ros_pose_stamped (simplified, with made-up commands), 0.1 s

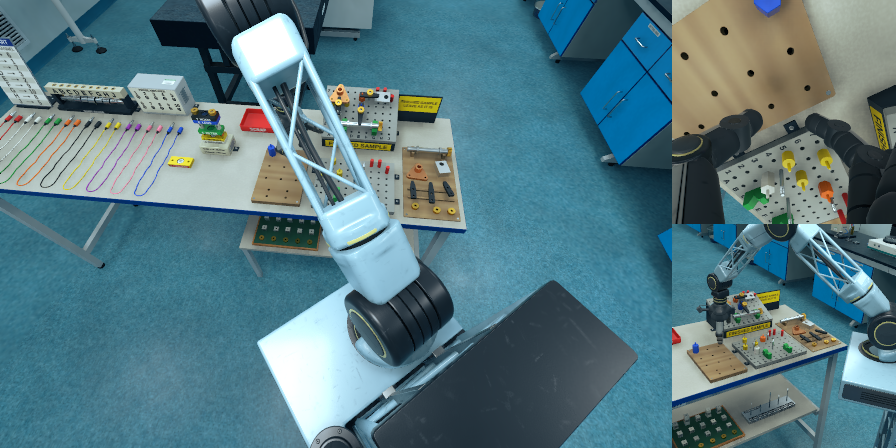R 763 -162 97, 2 -7 -100, 35 -94 7, 45, tips 0 -35 176, 30 124 157, 0 33 178, -30 120 161. Camera -2 164 876, 44 -29 -85, -55 -83 0
pose: {position: {x: 0.7630, y: -0.1625, z: 0.0968}, orientation: {x: 0.984, y: 0.176, z: 0.003, w: 0.034}}
gripper: {position: 0.0446}
thumb: {thumb_x: 0.0000, thumb_y: -0.0349, thumb_z: 0.1759}
index: {index_x: 0.0303, index_y: 0.1244, index_z: 0.1573}
middle: {middle_x: 0.0000, middle_y: 0.0330, middle_z: 0.1780}
ring: {ring_x: -0.0303, ring_y: 0.1196, ring_z: 0.1615}

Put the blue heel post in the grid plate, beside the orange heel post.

pose: {position: {x: 0.8195, y: -0.1301, z: 0.0958}, orientation: {x: 0.984, y: 0.176, z: 0.004, w: 0.032}}
gripper: {position: 0.0454}
thumb: {thumb_x: 0.0000, thumb_y: -0.0359, thumb_z: 0.1754}
index: {index_x: 0.0303, index_y: 0.1242, index_z: 0.1576}
middle: {middle_x: 0.0000, middle_y: 0.0330, middle_z: 0.1778}
ring: {ring_x: -0.0303, ring_y: 0.1248, ring_z: 0.1571}
